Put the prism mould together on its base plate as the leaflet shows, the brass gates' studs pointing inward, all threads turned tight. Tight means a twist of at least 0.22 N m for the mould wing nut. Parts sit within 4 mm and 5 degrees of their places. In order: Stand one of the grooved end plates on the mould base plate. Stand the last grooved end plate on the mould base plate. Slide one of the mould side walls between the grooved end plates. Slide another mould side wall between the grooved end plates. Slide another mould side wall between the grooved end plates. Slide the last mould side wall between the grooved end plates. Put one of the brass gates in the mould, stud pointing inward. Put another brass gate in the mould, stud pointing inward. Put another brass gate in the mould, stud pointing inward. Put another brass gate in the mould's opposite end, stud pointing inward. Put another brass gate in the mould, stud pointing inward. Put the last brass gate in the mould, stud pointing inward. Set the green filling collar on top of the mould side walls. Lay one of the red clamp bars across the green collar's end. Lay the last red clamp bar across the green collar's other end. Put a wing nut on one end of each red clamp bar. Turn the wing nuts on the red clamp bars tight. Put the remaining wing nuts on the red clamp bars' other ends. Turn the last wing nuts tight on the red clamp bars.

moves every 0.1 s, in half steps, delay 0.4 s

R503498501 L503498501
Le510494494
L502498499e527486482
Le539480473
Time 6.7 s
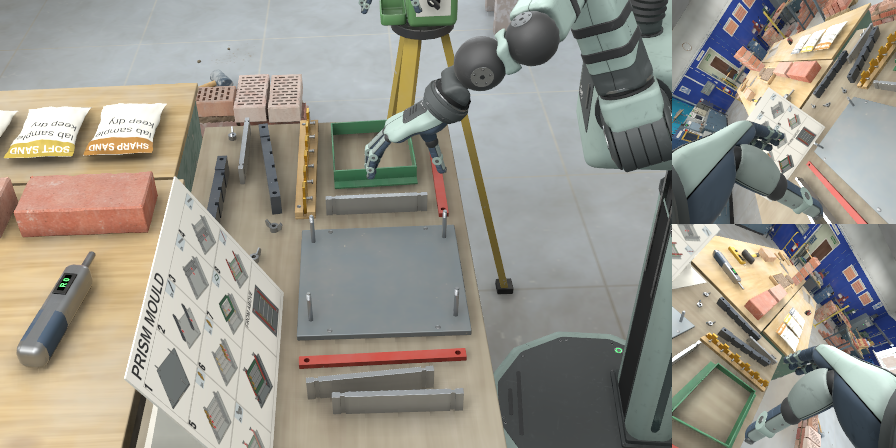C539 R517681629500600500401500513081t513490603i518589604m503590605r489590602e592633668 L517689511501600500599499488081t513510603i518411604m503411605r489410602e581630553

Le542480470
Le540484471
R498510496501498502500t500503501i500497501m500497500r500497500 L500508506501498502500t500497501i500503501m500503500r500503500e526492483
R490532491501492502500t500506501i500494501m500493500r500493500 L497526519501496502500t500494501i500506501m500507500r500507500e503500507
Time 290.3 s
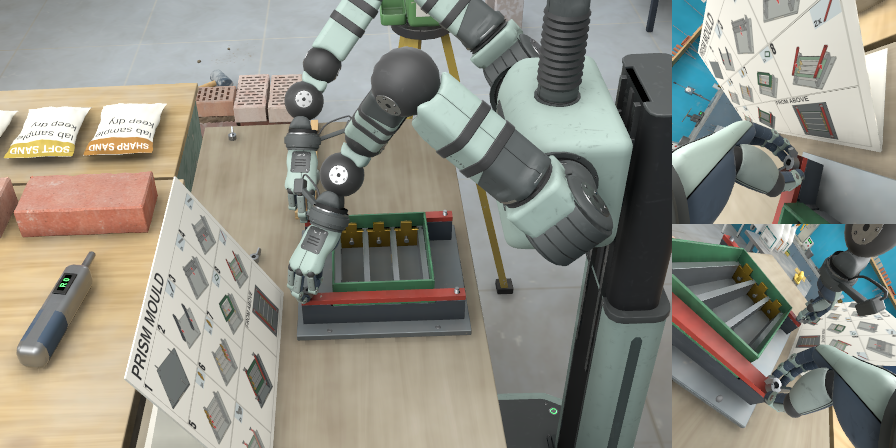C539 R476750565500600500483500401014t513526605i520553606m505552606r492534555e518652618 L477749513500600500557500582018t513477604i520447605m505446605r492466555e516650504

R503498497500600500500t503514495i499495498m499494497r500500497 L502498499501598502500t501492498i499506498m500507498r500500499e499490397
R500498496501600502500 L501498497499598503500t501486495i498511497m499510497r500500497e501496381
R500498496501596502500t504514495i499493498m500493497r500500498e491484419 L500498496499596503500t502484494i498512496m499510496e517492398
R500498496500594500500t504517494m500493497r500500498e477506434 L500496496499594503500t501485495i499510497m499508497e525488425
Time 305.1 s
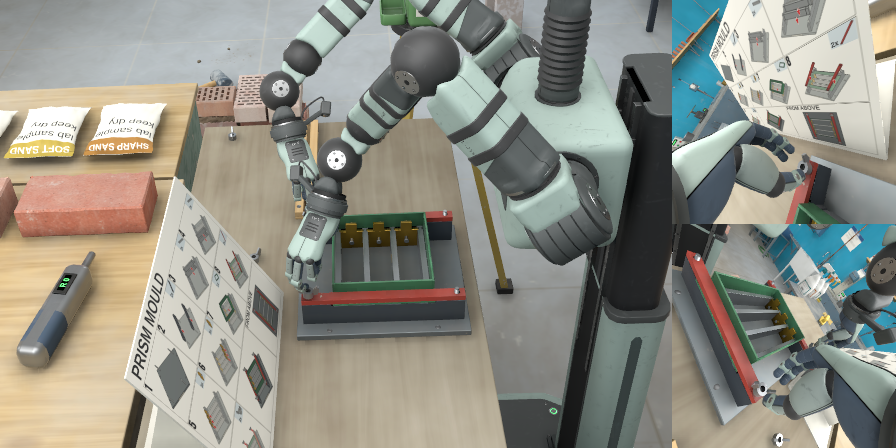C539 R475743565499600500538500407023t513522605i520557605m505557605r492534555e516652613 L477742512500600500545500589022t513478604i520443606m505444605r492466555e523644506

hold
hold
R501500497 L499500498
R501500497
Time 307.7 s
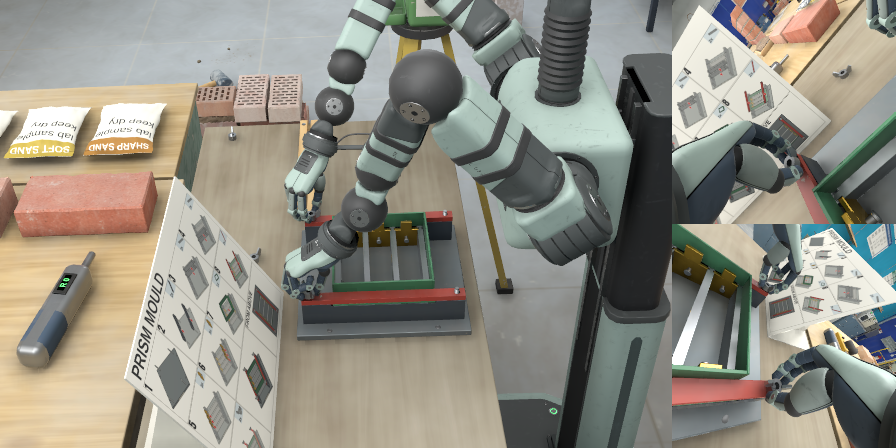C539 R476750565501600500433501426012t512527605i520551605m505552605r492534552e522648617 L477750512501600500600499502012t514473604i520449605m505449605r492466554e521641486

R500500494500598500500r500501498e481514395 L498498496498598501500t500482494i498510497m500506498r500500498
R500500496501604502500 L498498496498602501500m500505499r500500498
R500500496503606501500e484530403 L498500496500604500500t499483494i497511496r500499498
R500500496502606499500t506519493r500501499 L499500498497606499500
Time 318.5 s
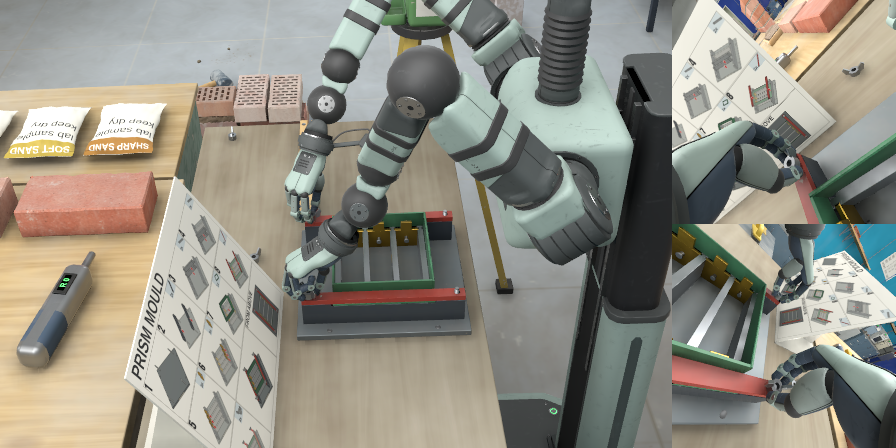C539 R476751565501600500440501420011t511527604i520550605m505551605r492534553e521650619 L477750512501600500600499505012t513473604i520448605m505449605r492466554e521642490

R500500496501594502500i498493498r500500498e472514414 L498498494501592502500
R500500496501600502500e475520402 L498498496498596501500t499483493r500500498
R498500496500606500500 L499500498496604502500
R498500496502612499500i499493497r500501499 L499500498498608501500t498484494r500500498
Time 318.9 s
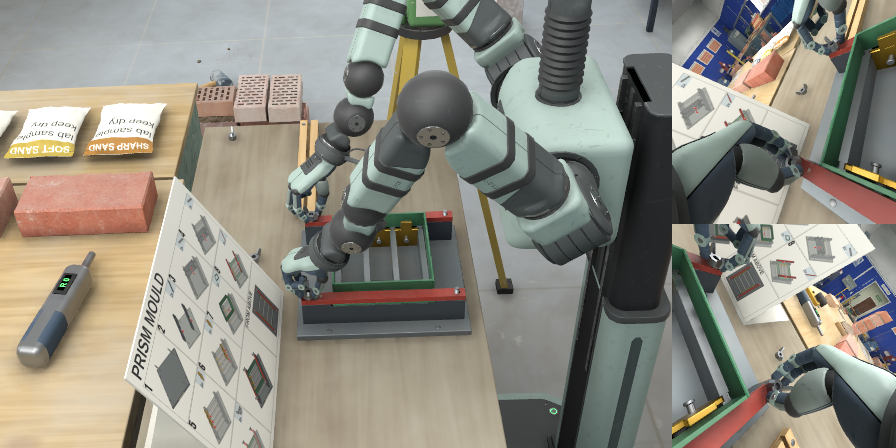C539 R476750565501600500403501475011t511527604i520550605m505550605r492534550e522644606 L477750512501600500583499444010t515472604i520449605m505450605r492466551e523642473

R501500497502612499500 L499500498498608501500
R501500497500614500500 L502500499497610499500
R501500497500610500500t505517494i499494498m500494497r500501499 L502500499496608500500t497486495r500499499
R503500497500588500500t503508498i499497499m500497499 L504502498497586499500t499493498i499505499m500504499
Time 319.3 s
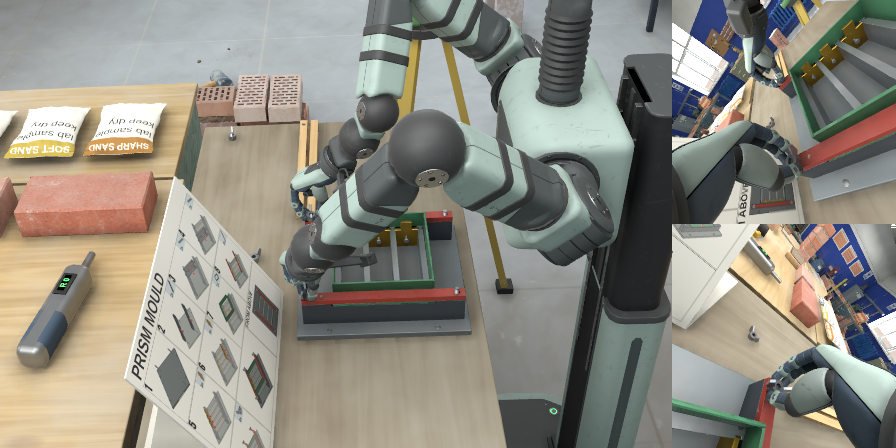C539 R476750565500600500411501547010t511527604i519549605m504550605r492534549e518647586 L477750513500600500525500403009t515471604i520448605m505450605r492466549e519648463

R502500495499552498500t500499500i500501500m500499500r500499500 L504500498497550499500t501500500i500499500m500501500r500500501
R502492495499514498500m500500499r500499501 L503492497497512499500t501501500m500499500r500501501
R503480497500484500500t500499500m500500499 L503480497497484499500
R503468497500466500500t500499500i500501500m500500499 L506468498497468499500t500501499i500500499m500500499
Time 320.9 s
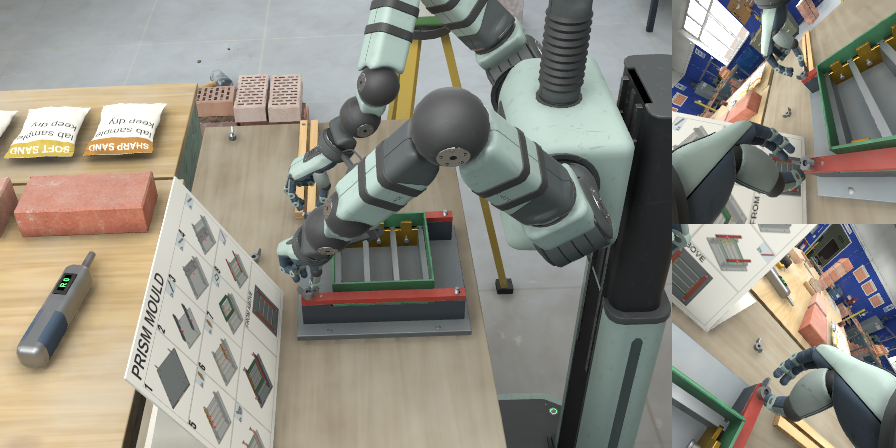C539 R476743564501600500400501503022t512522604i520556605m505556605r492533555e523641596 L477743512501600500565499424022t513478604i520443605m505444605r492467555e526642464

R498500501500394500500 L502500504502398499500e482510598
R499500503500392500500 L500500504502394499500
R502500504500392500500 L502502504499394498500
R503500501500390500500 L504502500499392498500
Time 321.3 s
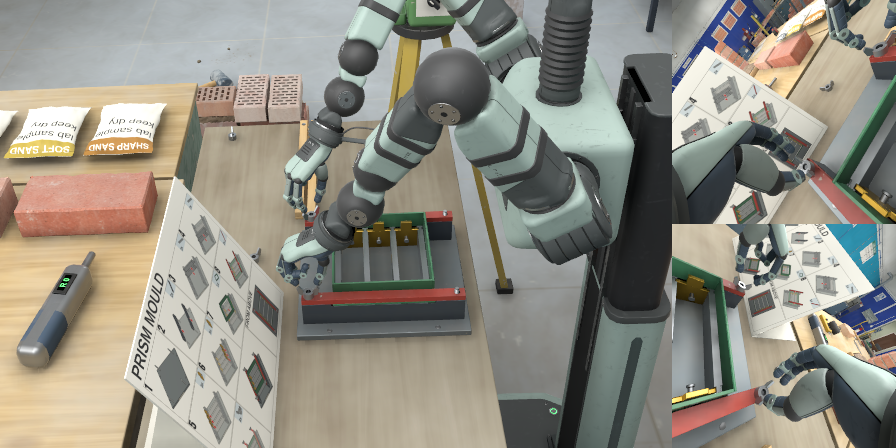C539 R476743564500600501424501435022t512522604i520556605m505556605r492533555e527641612 L477743512501600500599499487022t513478605i520443605m505444605r492467555e528637477

R503500497500390500500 L504502498501392497500
R502498495500408500500 L503500497502408499500
R503498497500450500500 L503500497500450500500
hold
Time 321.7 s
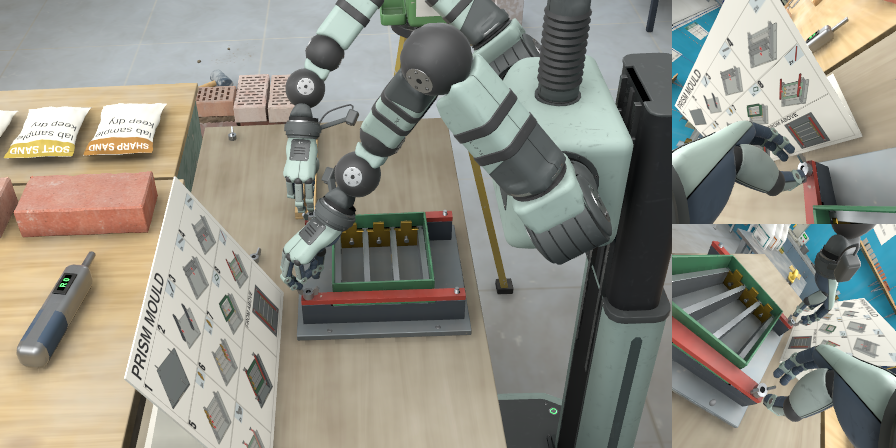C539 R476743565500600500493500400022t512522604i520556605m505556605r492533555e522648618 L477743512500600500580500559022t513478605i520443605m505444605r492467555e526639499

hold
L504498500500500500500
hold
hold
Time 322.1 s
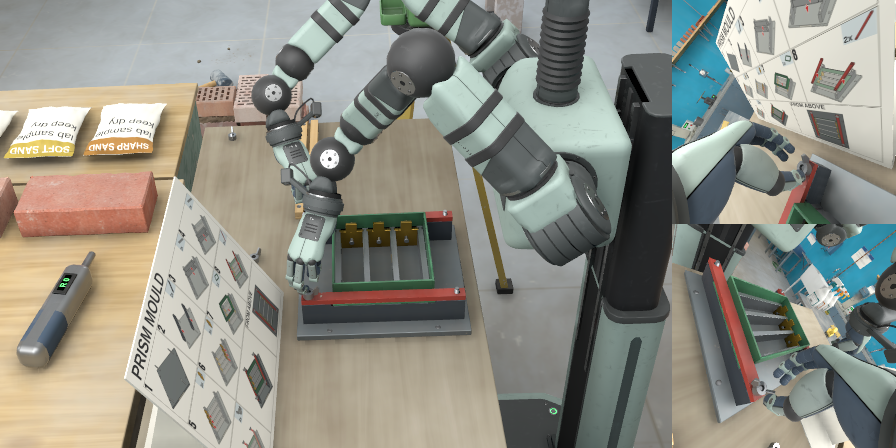C539 R475743565500600500544500410022t512522604i520556605m505556605r492533555e514653610 L476743512500600500540500592022t513478605i520443605m505444605r492467555e522645509

R499516498 L499516498500494500500
R501530497t501501501i500499500m500499501 L501530497500488500500t500498500i500501500m500501500e470532499
R502534499t501503500i500498500m500499500 L503536497500486500500t500495499i499501500
R502530499500502500500t501509498i500495499m500497499r500501499 L501530497500488500500t500491498i499503500m500503499r500499498
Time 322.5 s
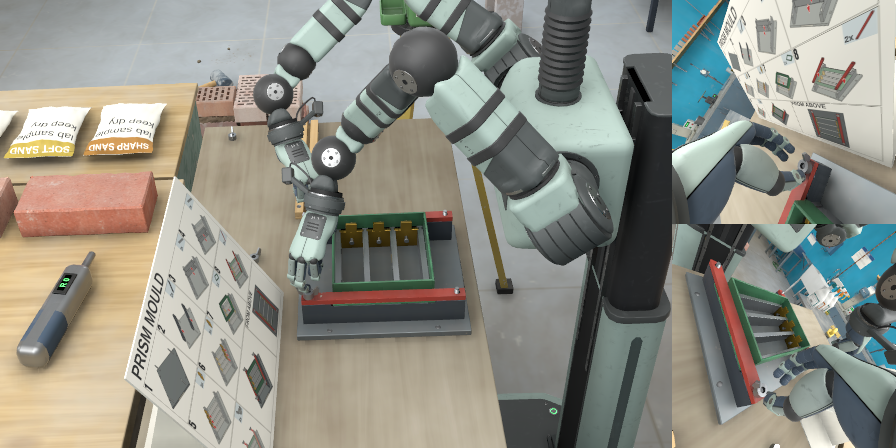C539 R476743565500600500544500410022t512522604i520556605m505556605r492533555e515653610 L477743512500600500540500592022t513478605i520443605m505444605r492467555e522645509

R503518497500516500500t500503500i500497500m500497500r500500501 L502518499500506500500t500497500i500502500m500502500r500499500
R504504498500532500500t500503500i500497500m500496500 L504506498501528502500t500502500i500504500m500504500r500500501
R504498498500540500500t500497501i500501500m500496501 L504498498501540502500i500504500
R504498498500544500500m500495500 L504498498500544500500i500504500m500499500
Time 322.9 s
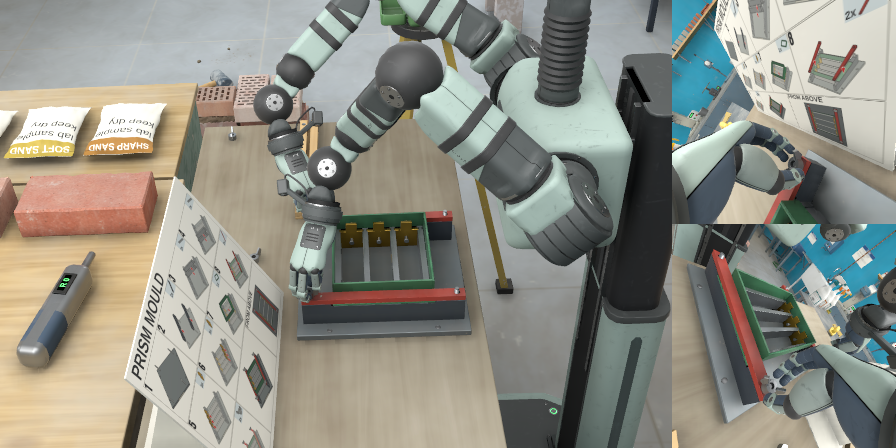C539 R475749565500600500543500410019t513524605i520555605m505556605r492533555e512656609 L477749512500600500532500595018t513475604i520444605m505444605r492467555e518650509

R501498497500566500500t500503499i500497499m500499499 L502498499500568500500t500497499i500501499m500501499
R500498500501592502500t501510498i499494499m500497498r500500498 L502498499501592502500t501489497i499504498m500504498r500500498
R500498500501602502500 L503496501501604502500t501483495i499507497m500508497
R502496499500604500500r500500497 L502496499501606502500r500500497e497480402
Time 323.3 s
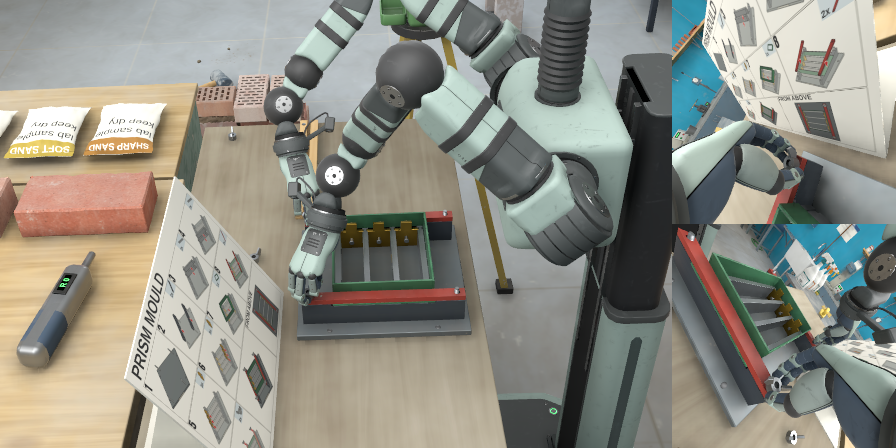C539 R476751565500600500522500402015t512525605i520554605m505551605r492533556e513656612 L477750512500600500550500586016t513476604i520447606m505447605r492466556e518650509

R501498497500600500500t502510497i500496499m499494497 L499496498499600503500t496483494i499509497m500509496e501484398
R501498497500594500500t504512496m499491496r500500498 L497496499500596504500r500500498e514484417
R501498497500590500500t505515495i500496498m499491496r500500498e499478440 L498494501499594503500m501507497r500500498e516488429
R501498497501590502500t505517494i499496498r500500498e487492441 L500494496499592503500r500500498e505504416
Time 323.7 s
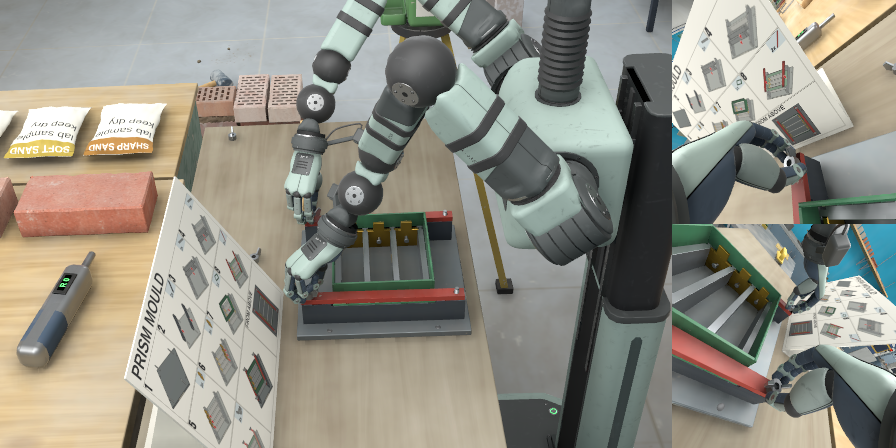C539 R476751565500600500457500410014t511526605i519550605m506553606r492534554e520651618 L477750512501600500593499536014t521473604i520448605m504447605r492466554e521644500

R501500497501588502500t507518494i498493498m500490496r500500498e479502433 L498496494499590503500
R502498495500590500500t509518494r500500498e479504411 L497496493499590503500i499506498r500500498
R501498493500590500500i499494498r500500498 L497498493498590501500
R503500492500596500500t511516494i499493497r500501498 L497498493498598501500
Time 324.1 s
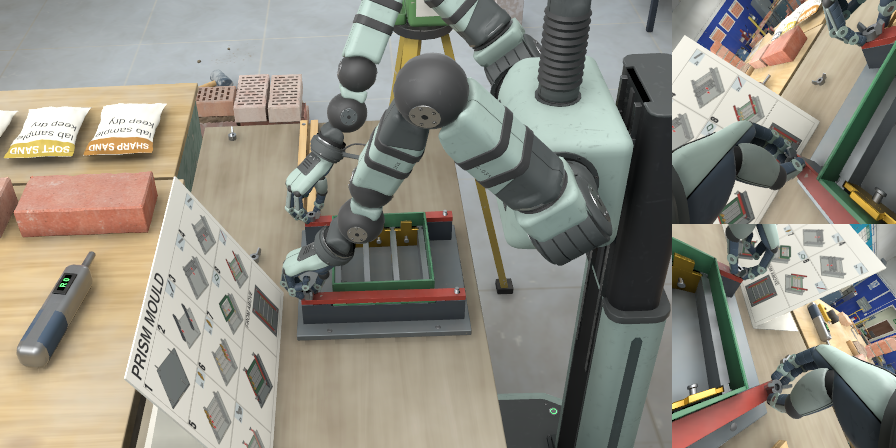C539 R476751565501600500410501457012t508526604i520550605m505552605r492534552e522645610 L477751513501600499595499468006t522469603i519450604m505451604r492466551e522640482

R501500491500602500500t511517494m499494497 L497498493498604501500t495487495m500506497r500499498
R501500491500606500500 L497500493498608501500
R499500492500606500500 L496500495498608501500
R499502492500608500500t511517494i499491497m499496498r499501499 L497500497497608499500
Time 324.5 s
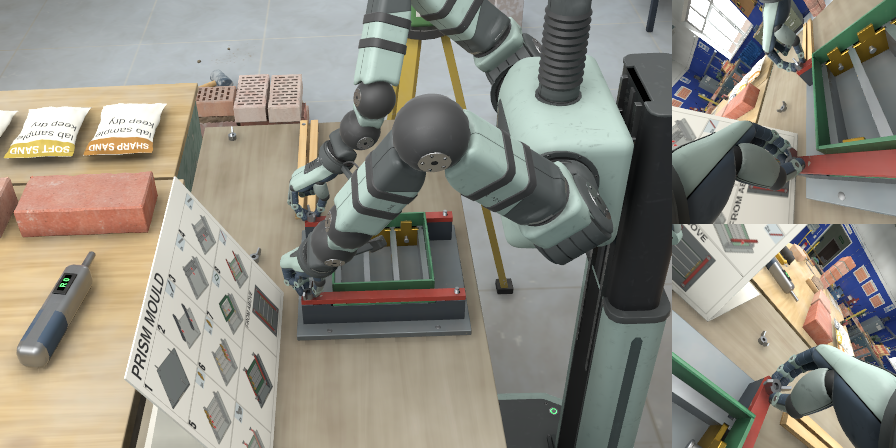C539 R476750566500600500402500521009t508528604i519550605m506549604r492534549e519645593 L477750513500600500555500416006t521469603i519450604m505451604r492466549e521645466

R497502493500604500500t509513496i499493498 L498500496497604499500t496491497i499506498m500507497r500499499
R497500493497576499500t503505499i499497499m500499499r500500499 L498500496497578499500t498497499i500502499m500503499r500499500
R498500494497540499500t499500500i499500500m501500500r501499501 L498498496497540499500t500501500i500499500m500499500r500500501
R498490496500502500500t500499500i500501500m501500500 L498488496497502499500r500501501
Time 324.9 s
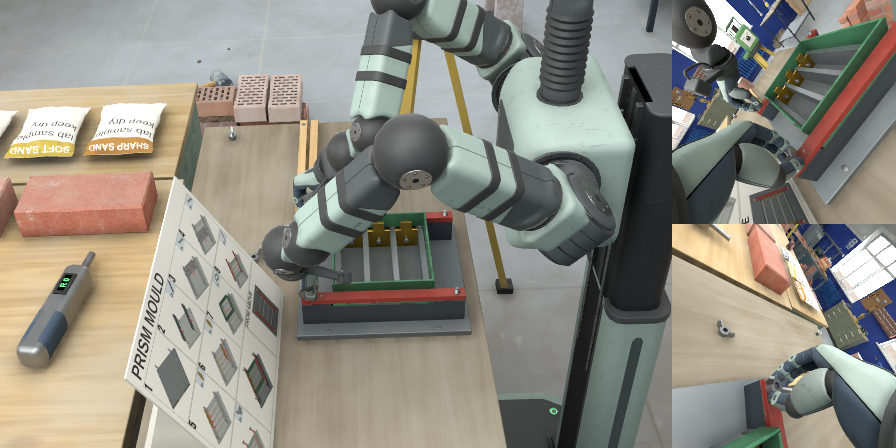C539 R476750566500600500443500583009t509528604i520550605m505548604r492535548e517650574 L477750513499600501480500402006t521468603i519449605m505449604r492465548e515652467

R498476494500476500500t501499500i500501500 L500474496497476499500t499501500r500501500
R500464496497464499500t501499500i500501500m500500499 L503464497499464498500t499501500i500501500m500500499
R504464498499458498500t500497500i500503500m500501499 L504464498499458498500t500503500i500499499m500498499
R503476501500436500500t501496500i500504500m500504500r500500503 L503476501500436500500t498505501i500497500m500497500r500500502e535474460
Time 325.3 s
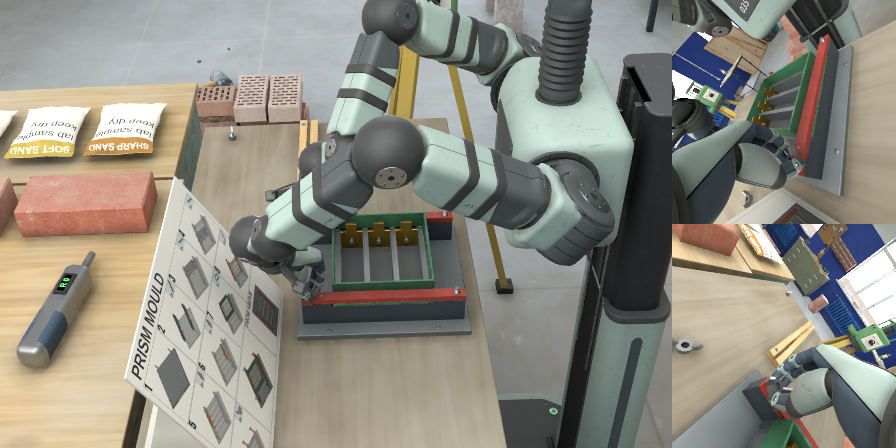C539 R476750565500600500485500599011t508527604i520551605m505550604r492535548e514657568 L477750513500600501439501421009t522469603i520447605m505448605r492465548e509657475

R503490503500410500500t503497500m500505501r500499505 L501488502500410500500t495506501m500497501r500501504e542470455
R503498503499396498500 L503496501499396498500t493506502m500498501r500501505e543468463
R503498503499394498500t502499501r499500504 L503496501499394498500t494504501r500501505
R502500504498396501500i500501500 L502498504500396500500r500500504
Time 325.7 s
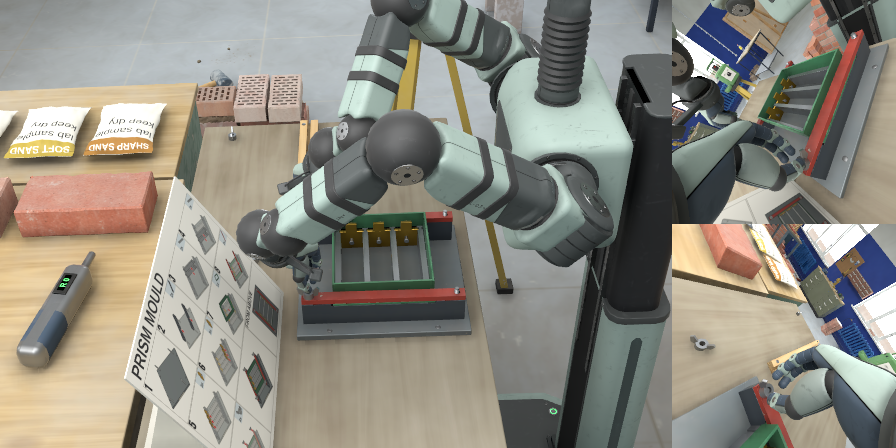C539 R475744564500600501458499591015t509525604i520553605m505552604r492534548e518650570 L476744512500600500463500407012t521471603i520446604m505447604r492466548e513652470

R500498504498398501500t501499500m500501500 L500498504501398502500t498501500m500499500
R499498503498398501500t501500500r500500501e513496611 L500498504502398499500
R499498503498398501500e523494583 L502496506502400499500t499501500
R501498502500398500500e518502570 L503498503502400499500e504480578
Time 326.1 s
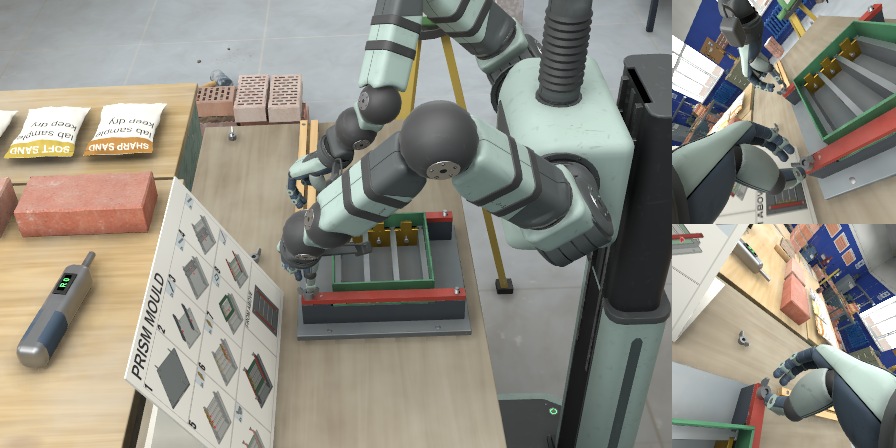C539 R476743564501600501407501537021t512522604i520556605m505556605r492534554e523642583 L477743512501600500537500407020t515477604i520444605m505444605r492467553e523645463

R501496502501400502500 L503498503502402499500e488498565
R498496501498400501500 L502500504502402499500e475510571
R498500501500396500500 L502502504502398499500
R499500503500392500500 L502502504501392497500e491516616
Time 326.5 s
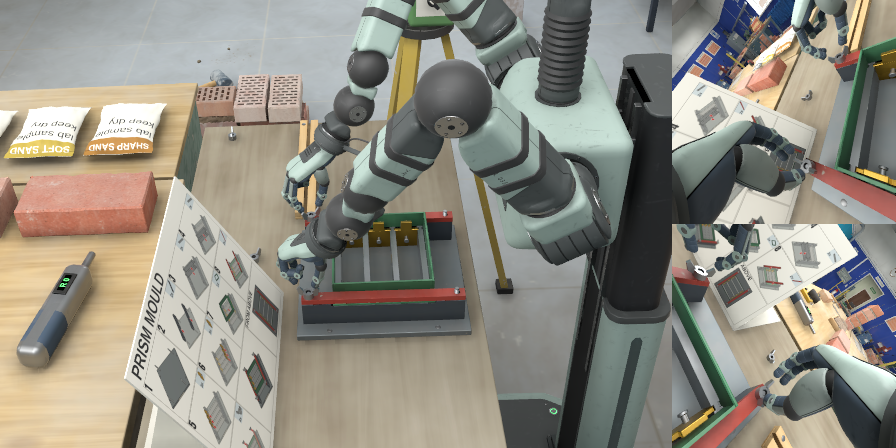C539 R476744565501600500404501474022t512522604i520557605m505557605r491534555e526640604 L477743512501600500586499449021t513477604i520444605m505443605r492466555e528638472

R503498501500392500500 L503500503499390498500
R504498498500394500500 L503500501499392498500
R503500497500394500500 L503502497499392498500
R501500497500414500500 L503502497502416499500
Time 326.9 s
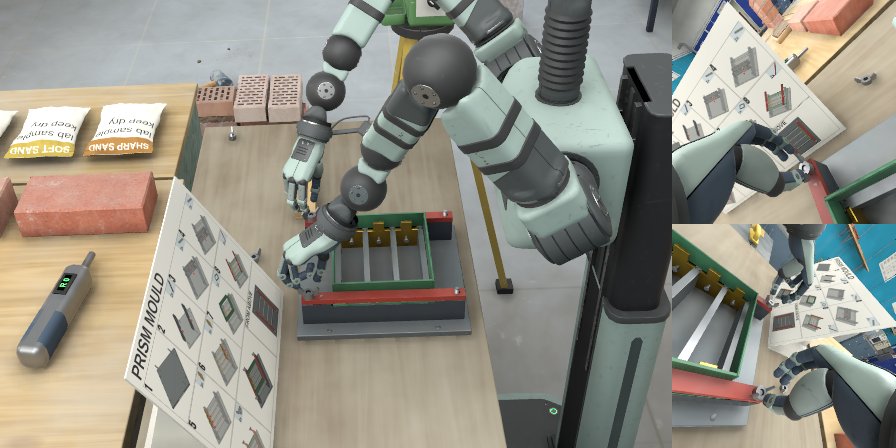C539 R476743564500600500447500415022t512522605i520557605m505557605r491534555e525645618 L477743512500600501598499519022t513478604i520444605m505443605r492466555e526638489

R502500499500458500500 L501500497500458500500
R506498498502490499500 L504498498
hold
hold
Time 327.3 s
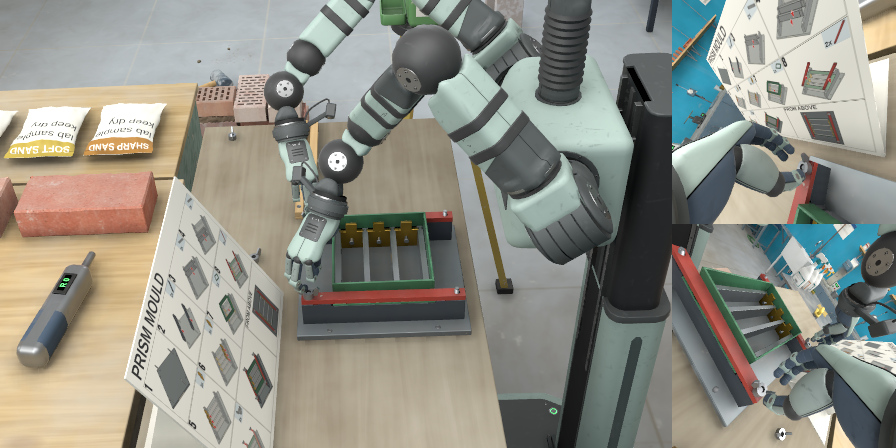C539 R475743565499600500531500405022t512522605i520557605m505557605r491534555e517652614 L477743512500600500547500588022t513478604i520444605m505443605r492466555e523644507

L501500497
R499502498500502500500 L499504498
R500514500500514500500 L501516497502496499500t500496499m500501500
R502528499500526500500t500501500i500499500m500499500 L503528497502494499500t500499500e472526496
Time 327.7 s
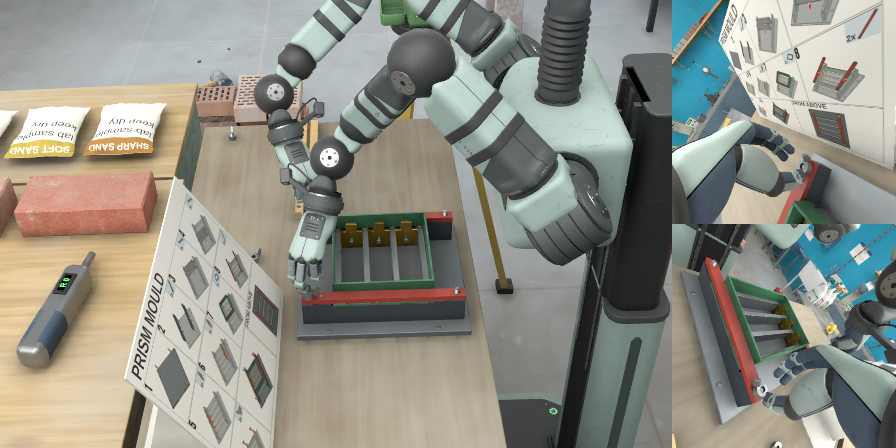C539 R476743565500600500541500409022t512522605i520557605m505557605r491534555e515653610 L477743512500600500538500593022t513478604i520444605m505443605r492466555e522646510

R504532498500532500500t500504499 L504532498500492500500t500497500e471532499
R504530498500532500500t501510498i500496500m500496499r500500499 L502530499t501490497i500504499m500505498r500499498
R502518499500536500500t500502500i500498500m500498500r500500501 L502518499501512502500t500499500i500501500m500502500r499500500
R502504499498538501500t500497500i500496500m500496500 L502506499501530502500t499503501i500503501m500503501r500500501
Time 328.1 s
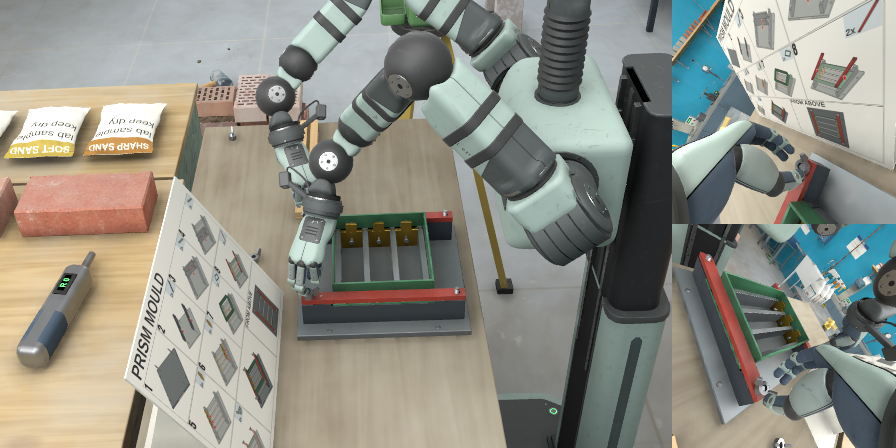C539 R475745565500600500534500406022t512522605i520557605m505557605r491534555e515653611 L477745512500600500536500593020t513476604i520444605m505444605r492466555e521647510

R503498497501540502500t500496501i500501500m500497501r500500501 L503498497501540502500m500498501
R503498497501544502500i500501500m500496500 L504498498500544500500i500503500
R501498497500564500500t500504499i500498499m500499499r500500499 L502500499500562500500t500501500i500506500
R502498499500586500500t502517495i499491498m500493497r500500498 L502500499500580500500t501492498i500505499m500504499
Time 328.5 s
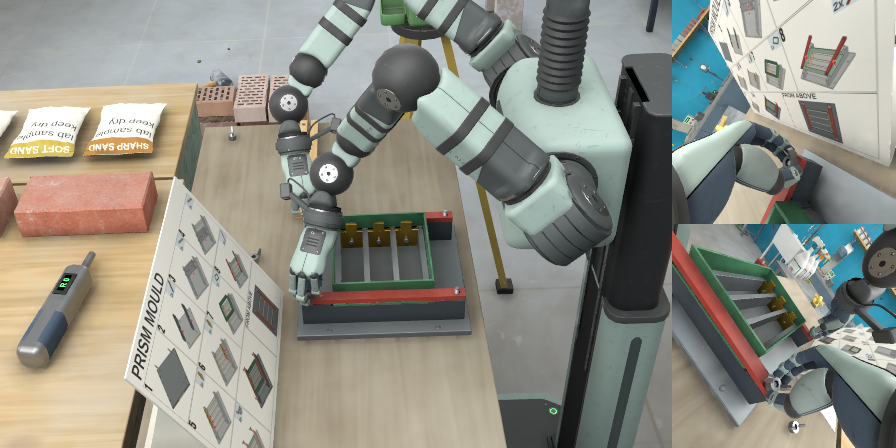C539 R475751565500600500510500400015t513526604i520554605m505554605r491534555e515655614 L477750513500600500540500592015t513473604i520446605m505446604r492466554e517651509

R503498501500598500500t503527489i498486496m499488494r500500497 L503498501501590502500t502480494i499510497m500510497r500500498
R502498499500598500500t502518494i499493498m499490496 L504496498501592502500t502471488i498514493m499514494
R501500497500598500500t504518494i499494498m499488495r500500498 L501496497501592502500t499469486i497516493m500514493r500500497e494490395
R501500497501598502500t505522491i499491496m499487494r500500498e496474422 L499496498499590503500t495472486i497517493m500514493
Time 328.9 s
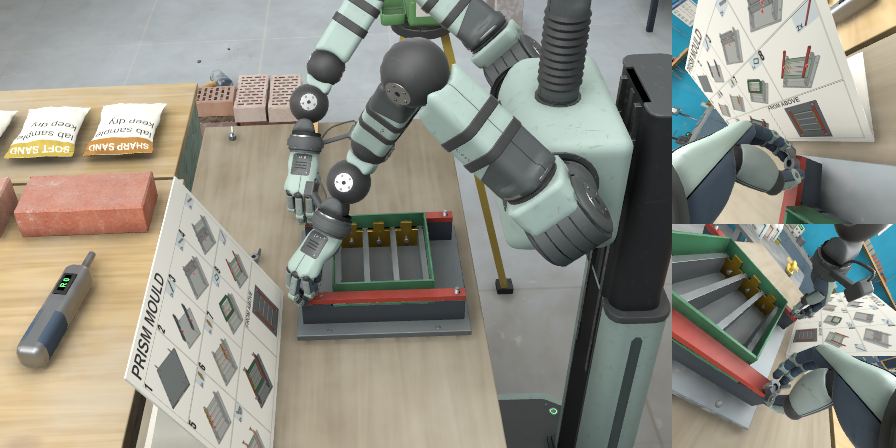C539 R475751565500600500469500405016t512524604i520553605m505553605r491534555e519652618 L477750512500600500573500568018t513477605i520448606m505445605r492466556e519647506

R501500497501596502500t507525489i499491496m499486493r500500498e485494426 L500496500500590504500t493478489m501513494r500500498e504502388
R501500497500596500500t508528487i498490496m499485492r500500498e474510426 L500496500499590503500i498516494r500500498e513504406
R501500497498586501500r500500498 L502496499498580501500
R503500497500574500500t511528487m498484491r500500498 L504496498500570500500r500500498
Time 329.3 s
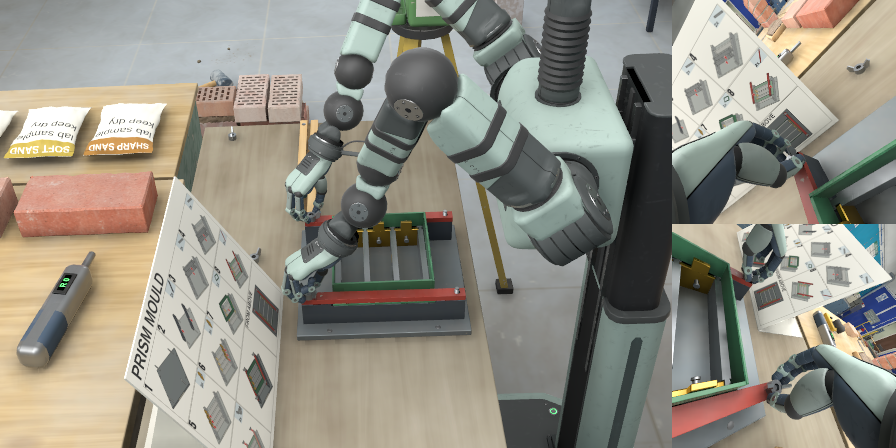C539 R476751565501600500419501442012t510526604i519549604m506552605r492534553e522646612 L477751512501600500599499517005t524466602i520449605m504449604r492466554e520643490

R504500498500564500500t514528487i499493497r500501498e493510419 L507496497500564500500
R504500498500564500500 L508496499499564498500t488488493m500502499r500500498
R504500500500564500500t518527487i499493497m495483491r500501498 L509498496497564499500
R504500500502564499500t519527487m494481490 L509498496499564498500
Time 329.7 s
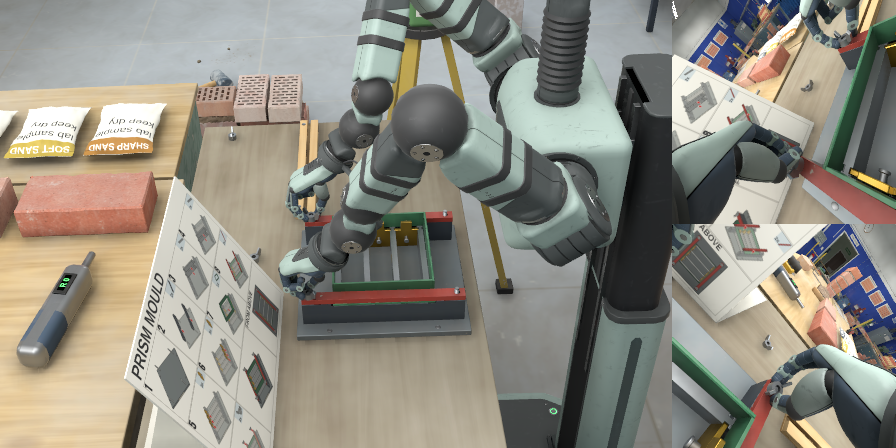C539 R475751565501600500400501504010t506527603i519547603m508552605r492534550e519645596 L476751512500600500590500456000t529458599i517450605m505458601r492466551e521644470

R504500500502562499500 L509498494498564496500t488492496r500499499
R506500500500562500500t523527487m494481490r500501499 L510498494497564497500t488490496i500519493m500503500
R506502500499564498500t524530486i499492497m494477489 L510498494497564499500
R507502497499564498500 L512500493499564498500t487490496i498519493r499499499
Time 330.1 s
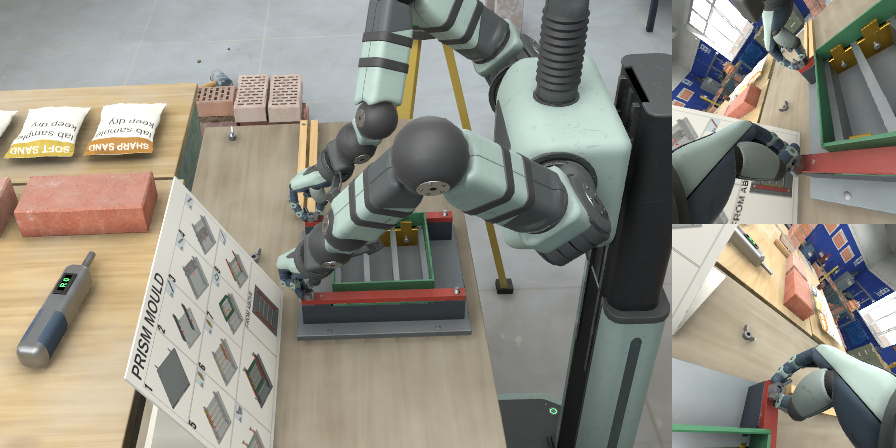C539 R475751565500600500415500553009t502529602i519545603m510554605r491535548e519646581 L476751513499600500557501418000t529453596i517450605m505461599r492466549e521648459

R507500495500564500500t514528488i498490496m496480491 L517502489498564496500t488490495m499502499
R504502494500564500500 L521502487498566494500t488489495i494518493
R498502490499562498500t513524489i497487495m500489495 L520504485496564495500t488490495i495519492m500502499r500499499
R497502488498560501500 L520504485496564495500i496521491
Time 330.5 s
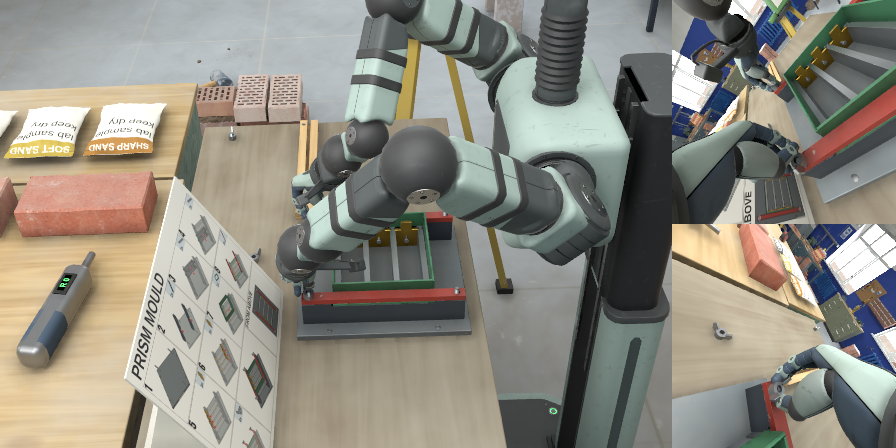C539 R475751566500600500446500584006t501530601i519545603m506553606r491536547e517651573 L474750514498600500516501401000t530452596i523452605m505464599r492465548e518652459

R497502488499542503500 L521504483497544493500
R497502486499516503500t511514493m496487494 Lm500501501
R498502486499476503500t511514493m496486494 L512502482498478494500t490493496i496520491m500500501
R498502486497440503500i494488496 L511500480498442496500t492493496
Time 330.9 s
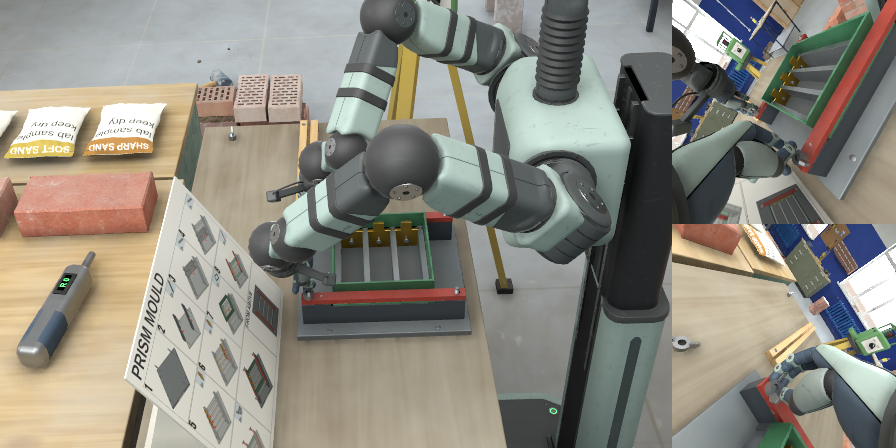C539 R476751567502600501489499599000t503543598i522544603m508546603r491536547e515657568 L475750515497600501472500404000t527447595i519449606m504465598r491464547e513655465

R498504486497434503500t511508496i495491496m497489495r500500502 L511500480498434496500t491498499i497516494m500496502r500501501
R498504486497446503500t508494503i497500500m499499499r500499504e504484520 L508500482499448498500t488513506i500504498m501488505r500502505
R498504486499458503500t506482506i498508501m499509501r500497506e500490517 L506502483499462498500t491528509i501494499m502483506
R499504487498464501500t506478506i498512501m499509500r500498506 L505502487498466496500t490529509i500493499m501478507r500502506
